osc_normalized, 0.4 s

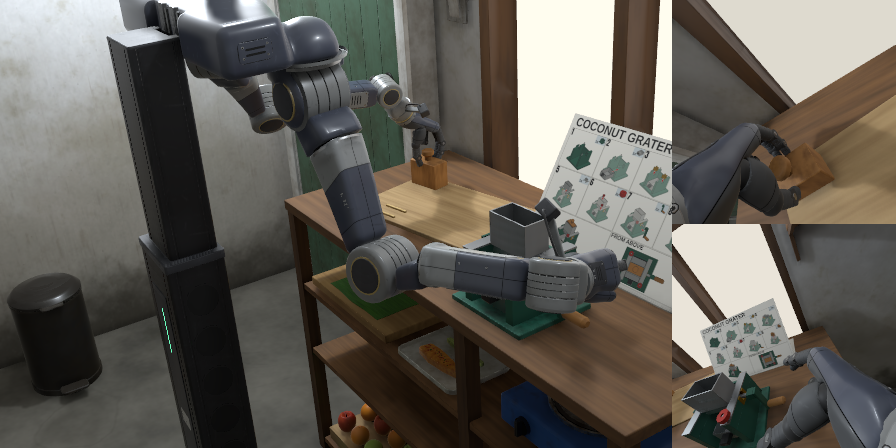R 353 -513 217, 27 82 -50, 95 -31 -1, 96, tips 15 -12 123, 24 106 124, 7 107 126, -10 40 66, -21 39 59. L 654 338 84, 0 0 -100, -98 -18 0, 43, tips 15 -18 124, 24 -76 125, 7 -76 125, -9 -40 59, -21 -40 54. Base. Camera -478 -1396 870, 40 82 -42, 87 -48 -10

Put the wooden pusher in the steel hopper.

[0.000, 0.000, 0.000, 0.000, 0.000, 0.000, -1.00, 0.000, 0.000, 0.000, 0.000, 0.000, 0.000, 0.000, 0.000, 0.000, 0.000, 0.000, 0.000, 0.000, 0.000, 0.000, -0.021, -0.059, 0.201, 0.002, -0.008, -0.007, 0.41, 0.000, 0.000, 0.000, 0.000, 0.000, 0.000, 0.000, 0.000, 0.000, -0.006, -0.006, -0.007, -0.003, -0.009, -0.015, 0.000, 0.000, 0.000]
